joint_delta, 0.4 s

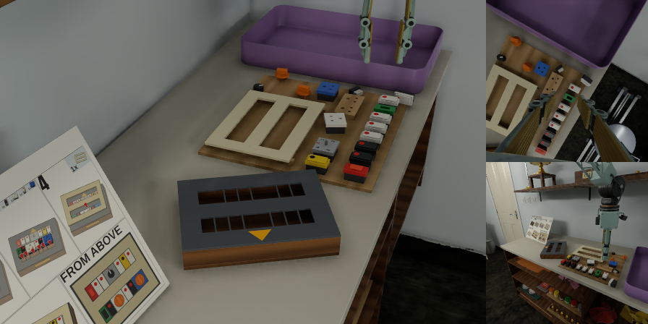R joints 25 52 77 0 51 44, 875 -393 164, 0 1 -100, -93 -36 0, 59. Torso joints 176. Base. Camera 614 936 758, 35 -75 -56, -91 -41 -1

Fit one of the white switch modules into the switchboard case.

R516530533492435682500 B500500500
